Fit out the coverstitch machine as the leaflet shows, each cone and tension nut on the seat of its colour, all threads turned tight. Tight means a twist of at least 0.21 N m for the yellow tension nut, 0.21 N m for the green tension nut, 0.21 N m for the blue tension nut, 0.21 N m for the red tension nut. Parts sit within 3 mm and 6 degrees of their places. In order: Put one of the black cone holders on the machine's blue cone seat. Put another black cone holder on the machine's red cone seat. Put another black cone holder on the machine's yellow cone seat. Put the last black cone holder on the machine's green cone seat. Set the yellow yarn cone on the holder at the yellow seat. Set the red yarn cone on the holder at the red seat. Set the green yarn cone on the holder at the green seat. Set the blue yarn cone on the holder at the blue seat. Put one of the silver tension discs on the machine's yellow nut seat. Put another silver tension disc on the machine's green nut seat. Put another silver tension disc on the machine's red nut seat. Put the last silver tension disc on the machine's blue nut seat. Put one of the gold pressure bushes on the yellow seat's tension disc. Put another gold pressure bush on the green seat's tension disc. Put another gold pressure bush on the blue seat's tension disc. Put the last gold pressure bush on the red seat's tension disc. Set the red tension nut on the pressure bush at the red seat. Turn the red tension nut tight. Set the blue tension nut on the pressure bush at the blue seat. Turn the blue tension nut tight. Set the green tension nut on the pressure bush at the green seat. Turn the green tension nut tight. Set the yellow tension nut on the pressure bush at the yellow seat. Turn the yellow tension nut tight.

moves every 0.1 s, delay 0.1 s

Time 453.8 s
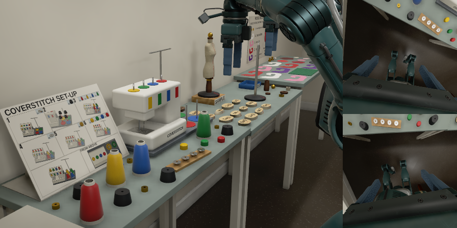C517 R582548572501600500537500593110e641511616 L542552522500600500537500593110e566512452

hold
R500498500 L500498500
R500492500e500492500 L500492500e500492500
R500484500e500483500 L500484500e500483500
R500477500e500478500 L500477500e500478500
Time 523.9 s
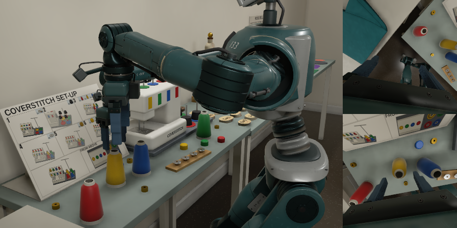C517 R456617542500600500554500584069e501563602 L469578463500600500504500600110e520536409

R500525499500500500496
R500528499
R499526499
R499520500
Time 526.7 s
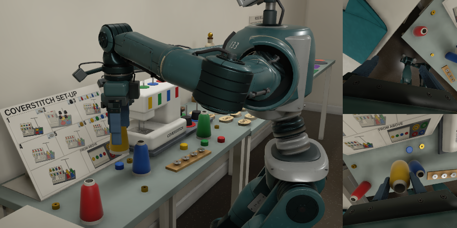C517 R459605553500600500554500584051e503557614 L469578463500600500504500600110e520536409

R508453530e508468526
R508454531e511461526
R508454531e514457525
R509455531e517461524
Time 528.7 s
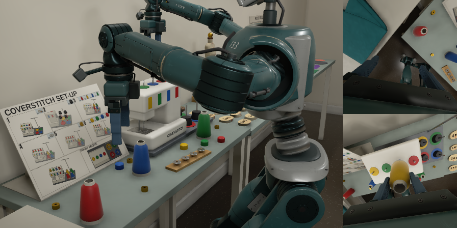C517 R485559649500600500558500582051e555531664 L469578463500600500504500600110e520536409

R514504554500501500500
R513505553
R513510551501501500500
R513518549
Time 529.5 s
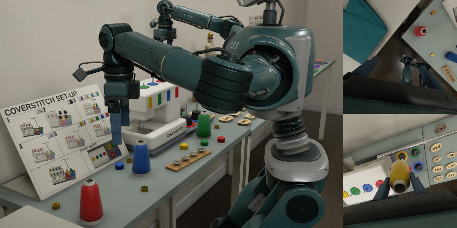C517 R495575688500600499559500580051e566539667 L469578463500600500504500600110e520536409

R500550503e507511502
R500545501
R500533499
R500521500
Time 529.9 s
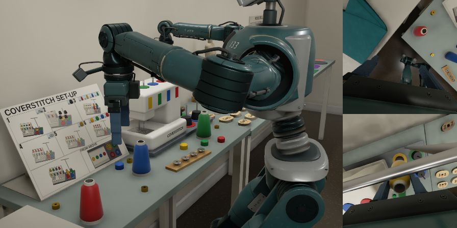C517 R496594690500600500559500580051e567543667 L469578463500600500504500600110e520536409

R500509500
R500502500
hold
hold
hold
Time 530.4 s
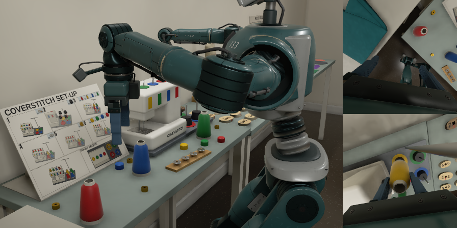C517 R496600690500600500559500580051e568544668 L469578463500600500504500600110e520536409

R500506500
R500514499
R500524499
R500531500
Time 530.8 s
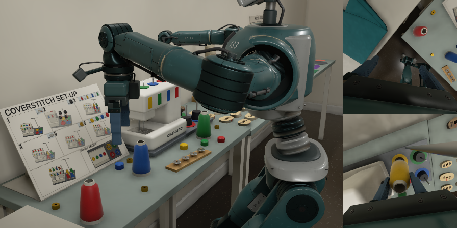C517 R496605689500600500560500580051e567545668 L469578463500600500504500600110e520536409

R500536500
R500535500
R500532500
R500527500
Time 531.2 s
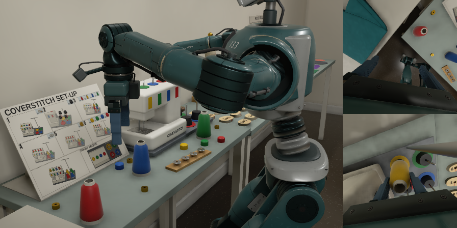C517 R496618689500600499560500580051e566548667 L469578463500600500504500600110e520536409

R500519500
R500512500501500501512
R500506500
R500502500500500500500
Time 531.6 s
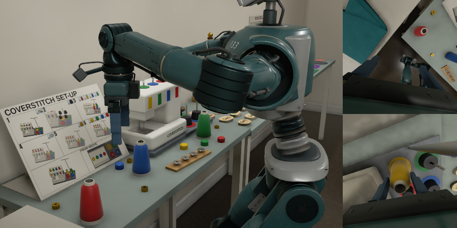C517 R496626689499600500560500580060e565550667 L469578463500600500504500600110e520536409

hold
hold
hold
R500493500 L497505503500502500460
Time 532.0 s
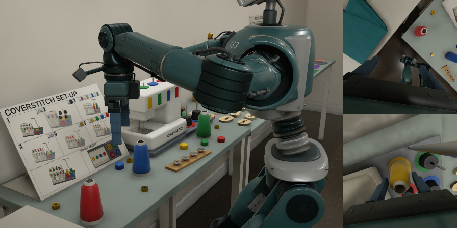C517 R496626689500600500560500580063e565550667 L469578463500600500504500600110e520536409

R500484500 L493511508500504500500
R500470500 L486520514500508500500
R502458499 L481528520500512500500
R507450496500499500500 L476535525500515500500
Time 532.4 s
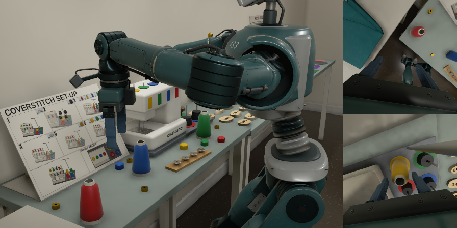C517 R496614689500600500560500580063e567548668 L464586469500600500515500599082e514534412

R512448493500498500500 L474538527500516500500
R515448490500498500500 L473539527501517501500
R516448487500498499500 L473539527501517501500e467500528
R515452480499498499500 L475536525500515501500
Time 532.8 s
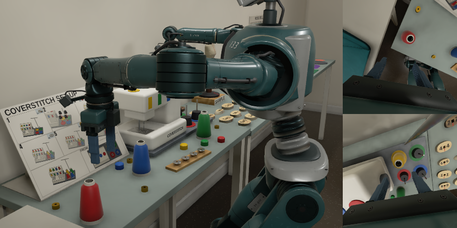C517 R502592685499600501557500582063e575544668 L453602481500600500539500592070e500533423

R513457471499497500500 L477533523500514501500
R510468460500495500500 L483524517501511500500
R506479451500494499500 L490515511501507500500
R503490445499493499500e500496499 L495507505
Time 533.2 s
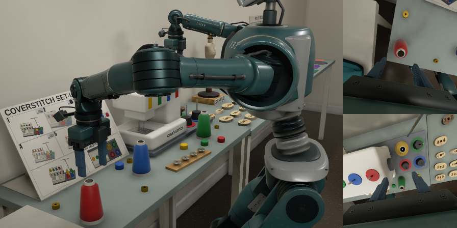C517 R506578670500600501552500586063e579543668 L446613488501600500553500585070e491535432

R500497442499493500500e496494499 L498502502
R499500442499494500500
R499501442499494500500
R499501445499494500500
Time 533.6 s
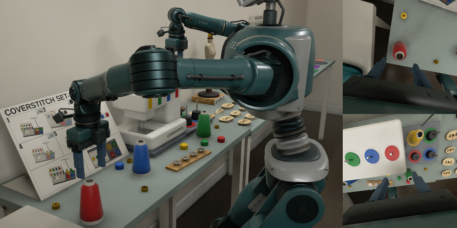C517 R506577646499600501544500590063e576541668 L446614489500600500554500584070e491536432

R499501451499495499500
R499501463499496499500
R499501476499497500500
R500501489
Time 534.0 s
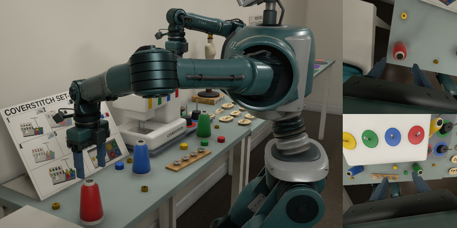C517 R506577630500600500538500592063e569539667 L446614489500600500554500584070e491536432

hold
hold
hold
L498505500
L496511501500500500495
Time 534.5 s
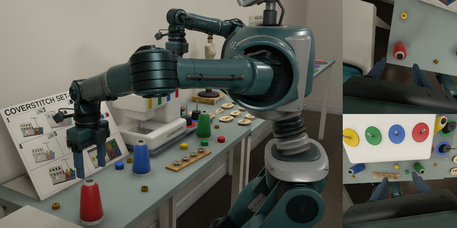C517 R506577629500600500538500593063e569539667 L445614489500600500554500584070e490536432

L495520502
L494528502
L496533501500500501496e493511508
L498532500e494511507
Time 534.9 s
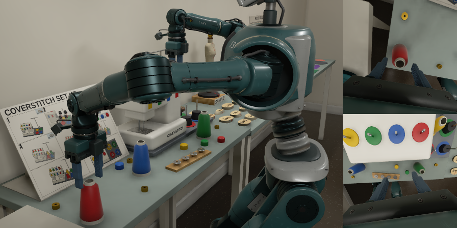C517 R506577629500600500538500593063e569539667 L444623489500600500554500584061e488539435

L500524500500500500500e496509505
L500515500
L500506500
L500502500
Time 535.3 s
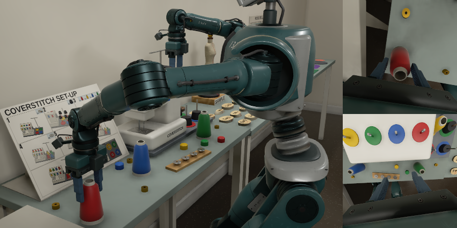C517 R506577629500600500538500593063e569539667 L443632489500600500554500584061e486543437

hold
L500500500500500500495
hold
L500500500500500500495
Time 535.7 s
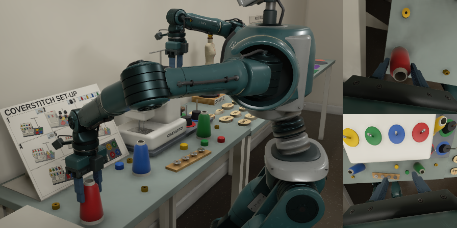C517 R506577629500600500538500593063e569539667 L443632489500600500554500584056e486543437

hold
L500500500500500500495
hold
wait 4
L500494500
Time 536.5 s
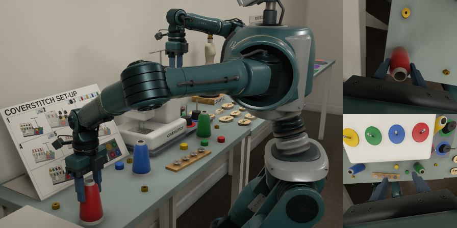C517 R506577629500600500538500593063e569539667 L443632489500600500554500584052e486543437

L502489501
L508484507500499500500
L516484515500498500500
R500500500 L525486525499496500500
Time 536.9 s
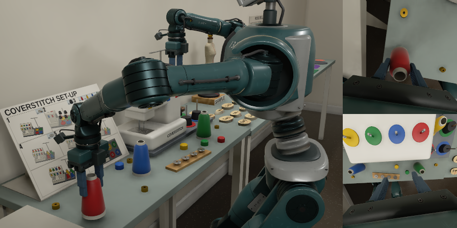C517 R506577629500600500538500593063e569539667 L447627492500600500552500585052e487541436

L532491531499495500500
L535493534500495500500
L537494534500495499500e492491515
L536493534500495499500
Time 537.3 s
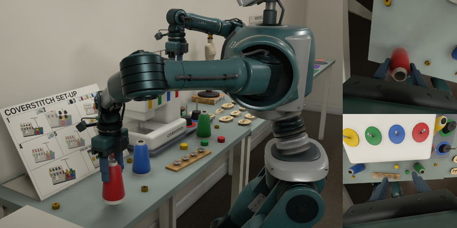C517 R506577629500600500538500593063e569539667 L461623506500600500546500589052e485538441

L536493534500495500500
L536494534500495500500
L536494534500495500500
L535494534500495500500
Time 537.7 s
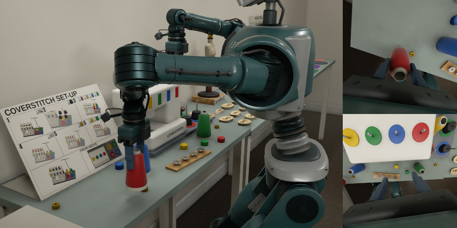C517 R506577629500600500538500593063e569539667 L476621521500600500540500592052e480536451

L535494534500495500500
L532494531500495500500
L529495527500496499500e494496534
L520496519500497499500
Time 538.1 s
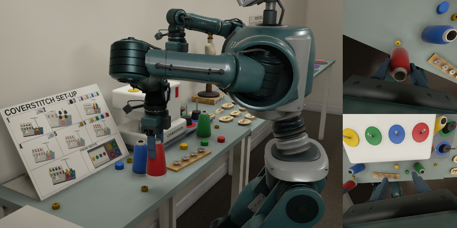C517 R506577629500600500538500593063e569539667 L490618534500600500533500594052e476534466

L512497512500498500500
L505499506
L502500502
hold
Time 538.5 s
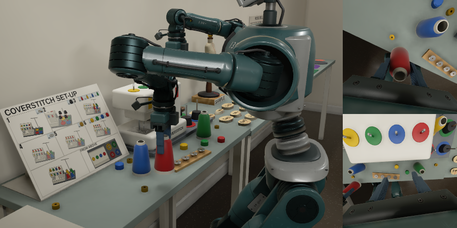C517 R506577629500600500538500593063e569539667 L494618538500600500532500595052e476534470

hold
B500499499
B500496497
B500491493
B501486489
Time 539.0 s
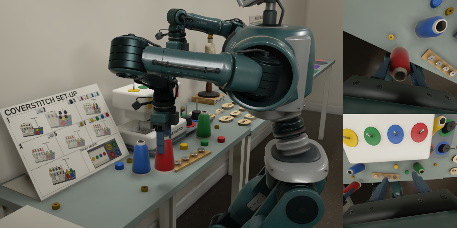C517 R507577631500600500539500592063e570539669 L494618540500600500533500595052e476534472

B501481485
B501477482
B501473478
B501470476
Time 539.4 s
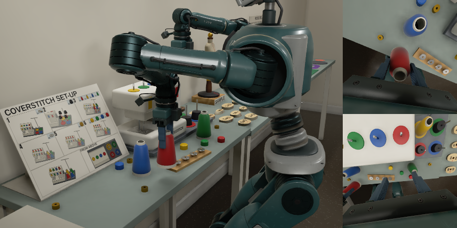C517 R514577644500600500543500590063e579539678 L496618553500600500537500593052e474534487

B500467474
B500464472
B501463471
B501462470
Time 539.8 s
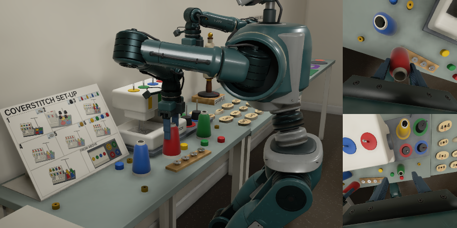C517 R527577663500600500551500586063e594539692 L502618574500600500545500589052e474534510

B501462469
B501462469
B501462470
B500463472
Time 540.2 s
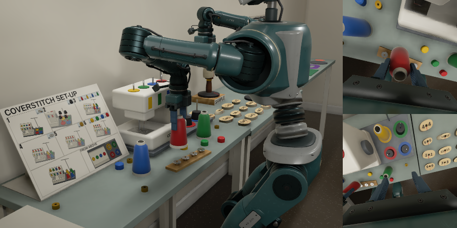C517 R542577683500600500558500581063e612539706 L509618597500600500553500585052e476534535

B500466474
B501470476
B501473478
B501477481
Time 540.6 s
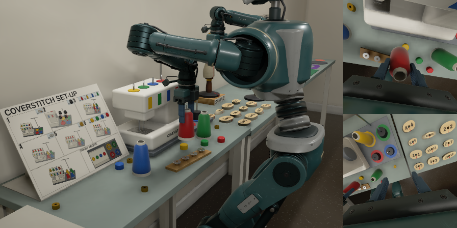C517 R556577698500600500564500577063e627539716 L517618615500600500559500581052e479534555

B500480484
B500485488
B500489492
B501495495
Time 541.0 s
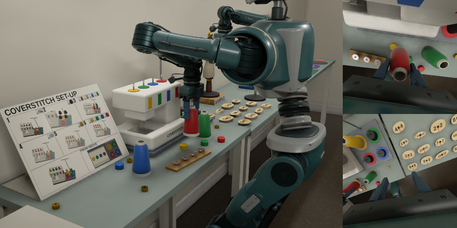C517 R564577706500600500567500574063e636539720 L521618623500600500562500579052e482534566

hold
hold
hold
hold
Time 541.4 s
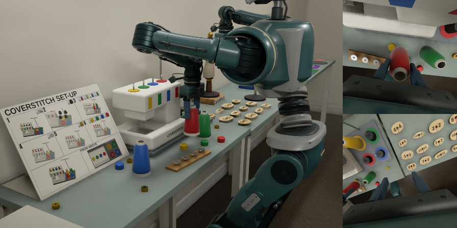C517 R564577706500600500567500574063e636539720 L521618624500600500562500578052e481534566

hold
hold
L500493500
L500486502
L501477506
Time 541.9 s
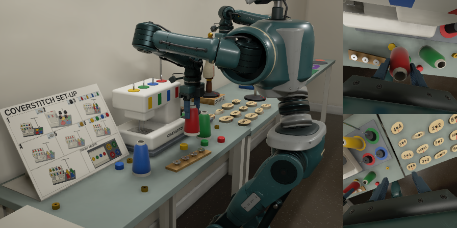C517 R564577706500600500567500574063e636539720 L521616624500600500562500578052e482533566

L502471513
L503470524500499500500
L504472534500498500500
L505474542500497500500
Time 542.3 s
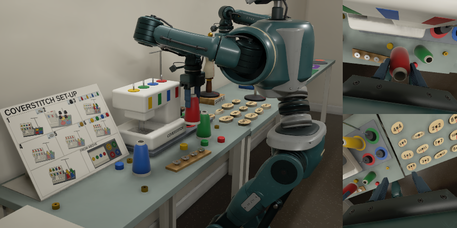C517 R564577706500600500567500574063e636539720 L522604631500600500561500579052e484527571

L505475547
L506475550501498501500e520490538
L506475550501497501500e522490536
L505475550501497500500e524493536
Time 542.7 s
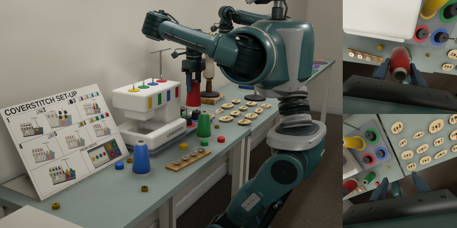C517 R564577706500600500567500574063e636539720 L525595648500600500559500581052e490525583

L502478549500497500500
L490491545500497500500
L478507538501498500500
L475520526501498500500
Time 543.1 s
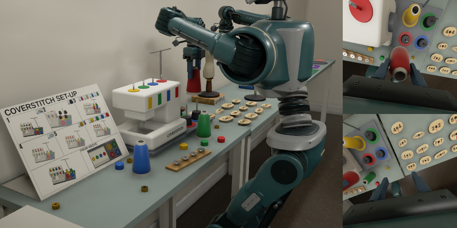C517 R564577706500600500567500574063e636539720 L524588670501600499555501584052e501526600

L480525514
L488524506
L495518502
L499510500
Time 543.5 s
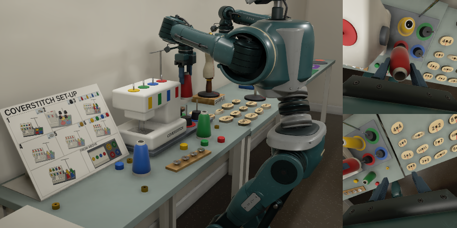C517 R564577706500600500567500574063e636539720 L517597676501600499554500584052e502532603

hold
hold
hold
L503503501
L506508502
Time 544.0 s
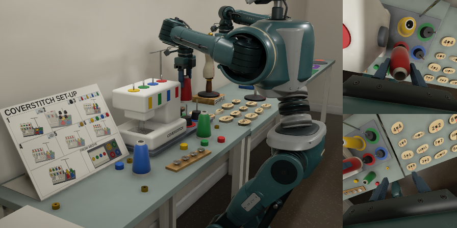C517 R564577706500600500567500574063e636539720 L517599676500600500554500584052e502533603

L507517502
L504524502
L502529501
L500531500
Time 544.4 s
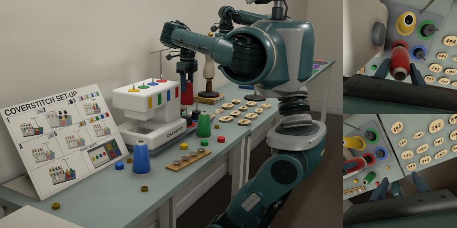C517 R564577706500600500567500574063e636539720 L519607677500600500554500584052e503538605

L500532500
L500530500
L500525500
L499520500
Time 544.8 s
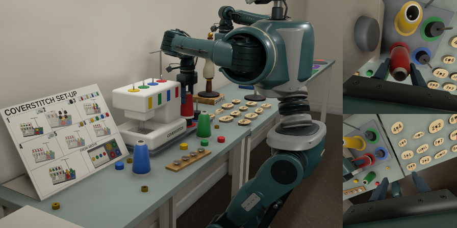C517 R564577706500600500567500574063e636539720 L520620677500600499554500584052e504545606

L500514500
L500510500501500500512
hold
L500502500500500500500
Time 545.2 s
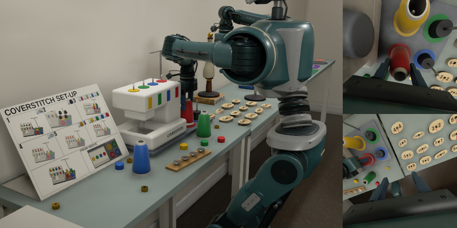C517 R564577706500600500567500574063e636539720 L519626677500600500554500584055e504548606

hold
hold
hold
L500493500
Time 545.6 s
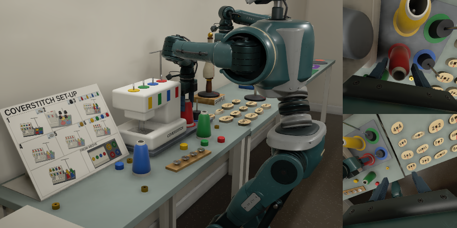C517 R564577706500600500567500574063e636539720 L519626677500600500554500584064e504548606

L500485500
L500472500
R500501499500500500507 L500462500
R498503495 L500452500e499470496
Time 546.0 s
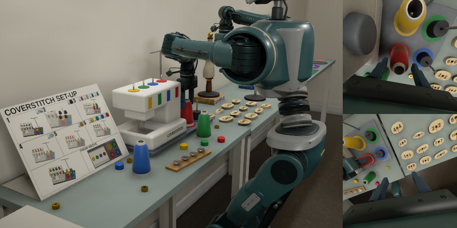C517 R564577706500600500567500574063e636539720 L519618677500600500554500584064e503542605

R494508488500499500500 L500448499
R488515478500498500500 L500446499
R483522468500497500500 L499447497
R481526461500496500500 L495455485500499500500
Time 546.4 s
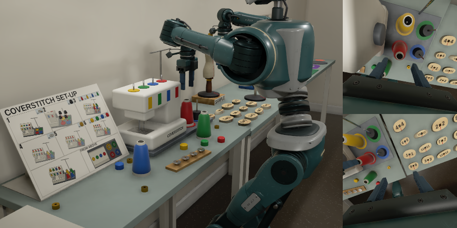C517 R560582699500600500566500575070e630540722 L519596676500600500554499584064e503530603

R479528457500496500500 L489464472
R478528457500497500500e458500502 L484479459499498500500
R478529456500496500500 L482490452
R479529457500496501500 L481497449499498499500
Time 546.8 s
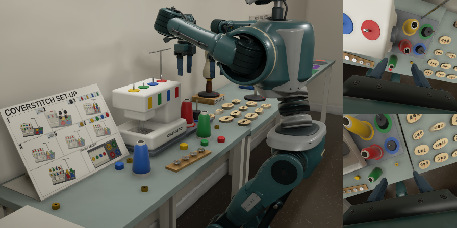C517 R552594682501600500562499579070e612540723 L514583664500600500552500585064e494522588

R479529457499496501500 L481498449500497499500
R479529457499497500500 L481498450e482494451
R479529457500497500500 L481497450499498500500
R480527459500496500500 L481498450499497500500
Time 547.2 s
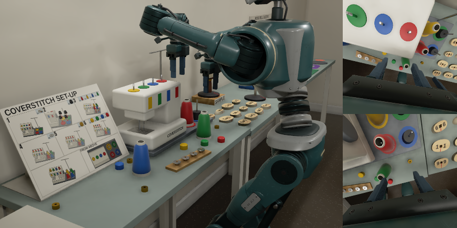C517 R544605666500600500558500582070e596544720 L507581645500600501550499587064e487520572

R482524464 L481498450
R487518474500498501500 L480497450499498499500
R491511483500498501500 L480497450499498499500
R496505492 L481497450500498500500e503505446
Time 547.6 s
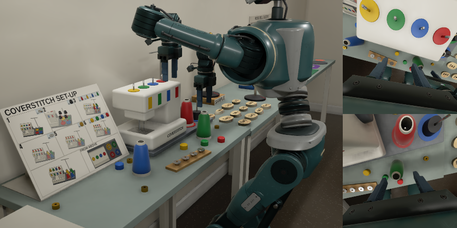C517 R536615650500600501554499584070e577550712 L497580621500600500546500589064e482522544

L482497450500498500500e507506447
L482497451500498500500e510509449
L481497451499498500500e513510450
Re499496499 L480497451500497499500
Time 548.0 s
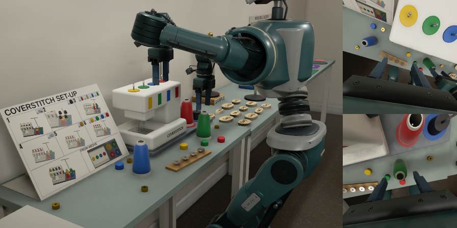C517 R536616649500600500553500585070e576551711 L488579600500600501543499590064e486525522

L480496451
L481497451500498500500
L481497452499498501500
R500500500 L482497455499498500500
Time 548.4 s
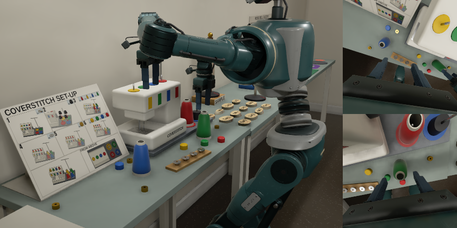C517 R536616649500600500553500585070e576550711 L481577581500600501541499591064e492531507

L483497459500498500500
L487498470
L492499482
L496499492
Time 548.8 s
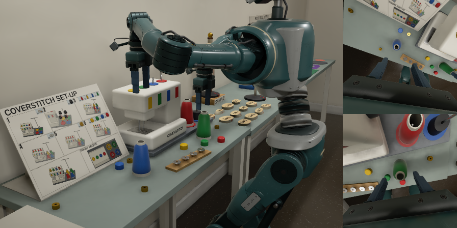C517 R536616649500600500553500585070e576550711 L474576564500600501538499592064e501537495

hold
L500500500
hold
hold
R501503499
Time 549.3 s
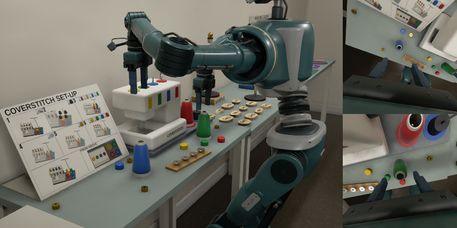C517 R536616649500600500553500585070e576550711 L473576562500600500538500592064e501538494

R503508498500500500495
R504517497
R504524497
R502528498
